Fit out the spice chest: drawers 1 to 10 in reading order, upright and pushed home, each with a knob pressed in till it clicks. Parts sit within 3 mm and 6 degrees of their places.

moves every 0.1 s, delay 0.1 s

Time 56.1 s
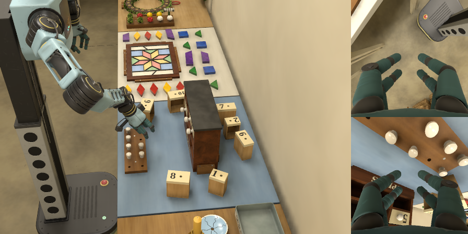C539 R470777564536592517439509579030t519477631i519524631m481523631r481477631e433680497 L377766713508599494438500421030t519523631i519477631m481477631r481523631e365637730

R497511497501509507500
R499505498500504503500
R499501499
hold
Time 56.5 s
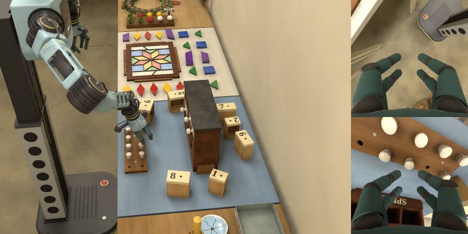C539 R469782562526595514452500588030t519477631i519524631m481523631r481477631e435681499 L377767713508599494438500421030t519523631i519477631m481477631r481523631e365637730

hold
R499507500
R499514500
R499517499
R499515499t500506500i500495500m500495500r500505500
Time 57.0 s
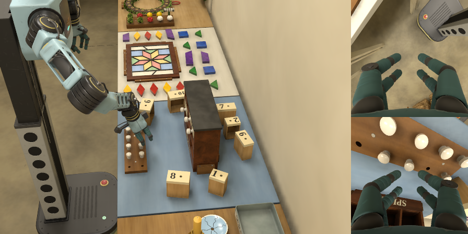C539 R469784563526595514452500588030t519477631i519524631m481523631r481477631e435682500 L377767713508599494438500421030t519523631i519477631m481477631r481523631e365637730

R500510499
Rt500506500i500495500m500495500r500505500
R499502499t500505500i500495500m500495500r500505500
Ri500495500m500495500r500505500
